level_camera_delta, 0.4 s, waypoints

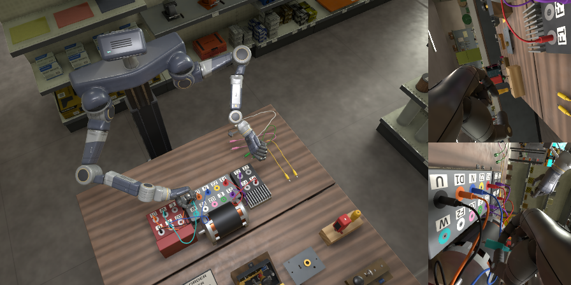R -172 1430 577, 64 58 -49, 61 0 79, 1, tips 17 35 106, 19 57 107, 6 45 63, -10 43 56, -22 42 51. L 187 1385 822, 84 53 -10, 11 0 99, 14, tips 17 -26 106, 17 -68 107, 7 -43 74, -10 -40 66, -22 -39 60. Base. Camera 1587, -5 84 54, 100 5 0

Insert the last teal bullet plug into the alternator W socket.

R504562496493499491499t501506498i501494498m500500500r500500500l500500500 L500500500500500500501t500500500i500500500m500500500r500500500l501500498 B500500500
